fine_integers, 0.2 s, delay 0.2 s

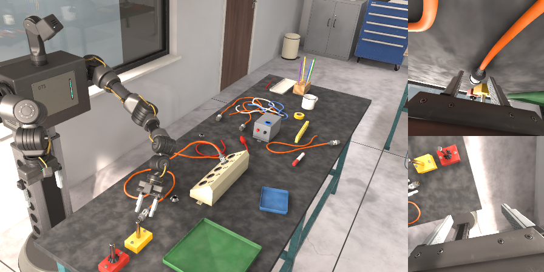R 564 -387 289, 0 0 -100, 0 -100 0, 110. L 674 -43 23, 14 -66 -74, 98 21 0, 54. Base. Camera 1504 -895 1091, -47 72 -51, 82 57 4
56444,-38681,28894,-31414,1,15,11000,67390,-4252,2313,15724,19486,-6072,5434,0,0,0

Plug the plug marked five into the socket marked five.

56417,-38645,28925,-31414,-2,14,11000,67540,-4544,1613,15708,19497,-6027,5434,6,0,-1
